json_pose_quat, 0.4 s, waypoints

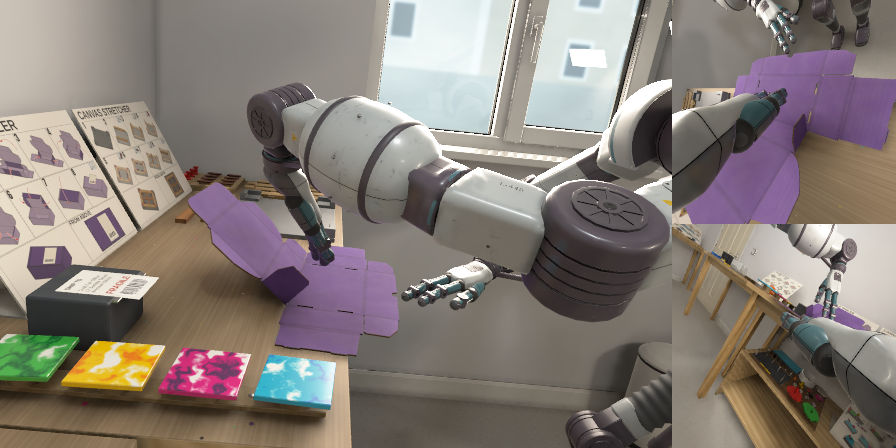R 529 -76 746, 40 29 -87, 71 50 49, 35, tips 72 128 92, 38 177 119, 6 189 126. L 886 79 923, 44 8 -90, 61 71 36, 35, tips 72 -128 92, 38 -177 119, 6 -190 126. Base. Camera 798 866 1227, -2 -96 -28, -99 -1 10
{"right": {"position": [0.529, -0.076, 0.746], "rotation": [0.115, 0.443, 0.859, 0.228], "gripper": 0.035, "thumb": [0.072, 0.128, 0.092], "index": [0.038, 0.177, 0.119], "middle": [0.006, 0.189, 0.126]}, "left": {"position": [0.886, 0.079, 0.923], "rotation": [0.192, 0.363, 0.903, 0.124], "gripper": 0.035, "thumb": [0.072, -0.128, 0.092], "index": [0.038, -0.177, 0.119], "middle": [0.006, -0.190, 0.126]}, "base": [0.000, 0.000, 0.000]}

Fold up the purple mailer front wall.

{"right": {"position": [0.530, -0.076, 0.744], "rotation": [0.118, 0.442, 0.859, 0.228], "middle": [0.006, 0.190, 0.126]}, "left": {"position": [0.889, 0.076, 0.868], "rotation": [0.196, 0.374, 0.897, 0.128]}}
